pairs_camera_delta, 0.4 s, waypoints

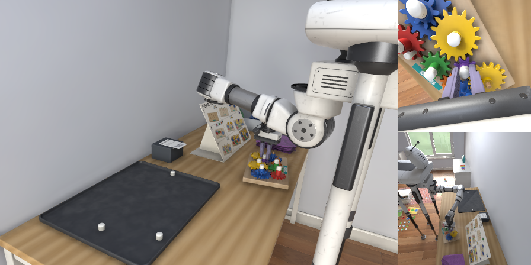R 302 106 1265, -5 95 32, -78 -24 58, 19. Base. Camera 553, 5 -95 -32

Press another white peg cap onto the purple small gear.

position x=+0 y=-3 z=-1 rotation rx=+0.0 ry=+0.0 rz=+0.1 grip=+17 | base forward=+0 left=+0 turn_left=+0.0
